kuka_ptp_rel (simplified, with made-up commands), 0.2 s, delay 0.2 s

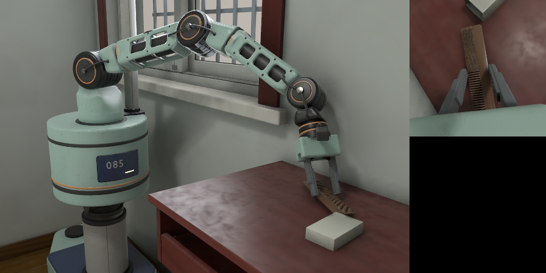R joints -28 68 -25 52 -1 37 52, 845 172 12, 50 -22 -84, -46 -89 -4, 38. Torso joints 55. Camera 1332 -500 350, -78 57 -26, 58 81 1

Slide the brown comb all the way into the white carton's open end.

PTP_REL {A1 0.14, A2 0.41, A3 -0.07, A4 -0.82, A5 0.22, A6 0.30, A7 0.65}
GRIP(28.6)
